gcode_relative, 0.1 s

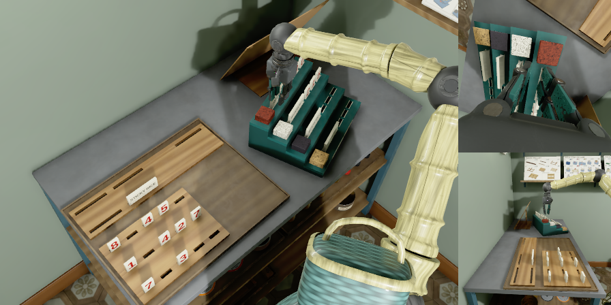R 793 -403 222, 0 -1 -100, 92 39 0, 22. Base. Camera -47 294 1337, 52 -31 -80, -52 -85 0

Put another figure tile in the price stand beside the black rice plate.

G91 G1 X-6.1 Y16.6 Z-1.6 A0.2 B0.0 C-0.7 S22.2
